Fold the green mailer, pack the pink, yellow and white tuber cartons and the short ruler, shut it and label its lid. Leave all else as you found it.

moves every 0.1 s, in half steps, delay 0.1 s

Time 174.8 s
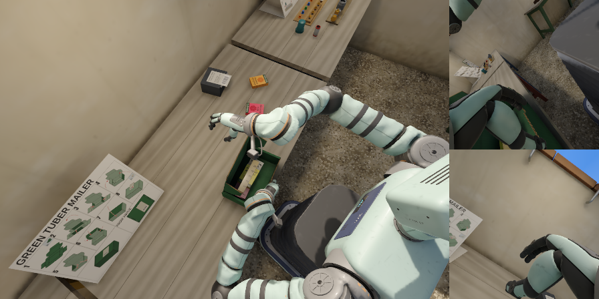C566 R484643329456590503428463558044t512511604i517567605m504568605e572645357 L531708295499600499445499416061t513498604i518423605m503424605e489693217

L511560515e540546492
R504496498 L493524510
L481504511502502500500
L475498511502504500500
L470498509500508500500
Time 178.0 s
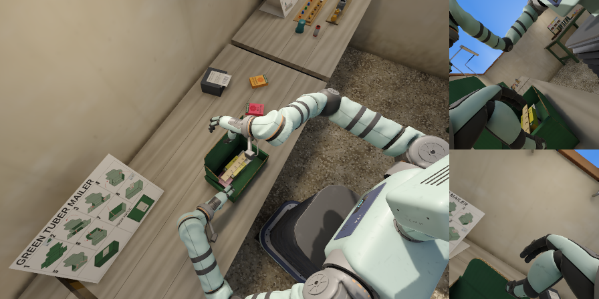C566 R483650330459591501427466559044t512511604i517567605m504568605e573649358 L486707291529589536444546431061t513498604i518423605m503424605e494697201

L492508496
L502500500500498500500
hold
R504500500t500503500i500498500m500497500 L504500500
R500522500t500506500i500495500m500495500 L504514502
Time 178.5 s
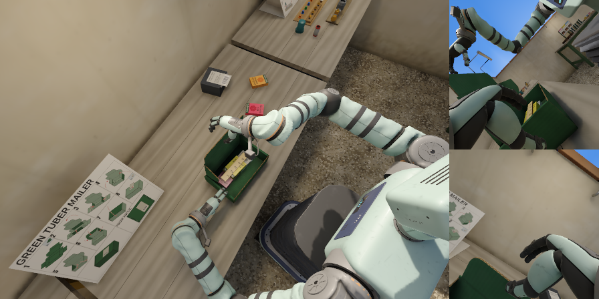C566 R483650331458591501427466559044t512511604i517567605m504568605e573649358 L481711290533584544449555433061t513498604i518423605m503424605e497700201

R500542502 L506530506
R500548502498500500500t500505500i500495500m500495500 L506534504
R500546502t500504500i500496500m500495500 L504528502
R502528500500500500500t500504500i500496500m500495500 L504516500
Rt501500500i501500500m499500500
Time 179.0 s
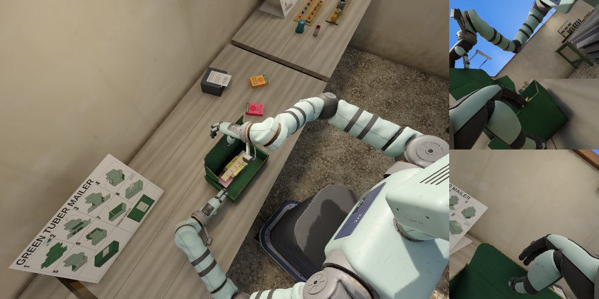C566 R483661331459591500427467559031t513517604i517561605m504561605e575656359 L482718291533583544450555434062t513498604i518422605m503423605e499703203

Rt501508498i500495499m500498499 Li500503500
Rt500501500i500499500m500499500 Li500504500
Rt500506499i500496500m500498500 Lm500504500
Rt501512497i500492498m500495499 Li500505501m500505501
Rt500502500i500497500m500496500 Li500505501
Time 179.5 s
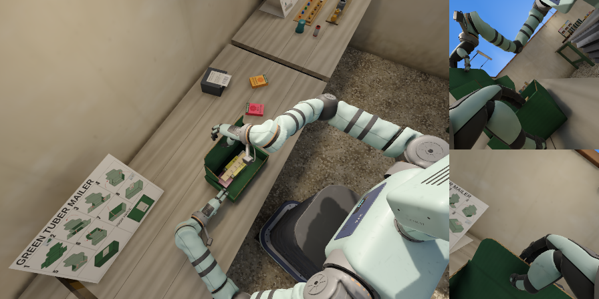C566 R483662331459591500427467559023t513522604i518557605m503558605e575657359 L482718291533583545450556434064t513498604i518421605m503421605e500703203

Rt499500502i500498501m500496501 Li500506501m501505501
Rt499497502i500500501m500497501 Lm501505501
Rt499501501i500497500m500496500 Li500506501m501506501
Rt500505500i500495500m500495500 Li500507501
Rm500495500
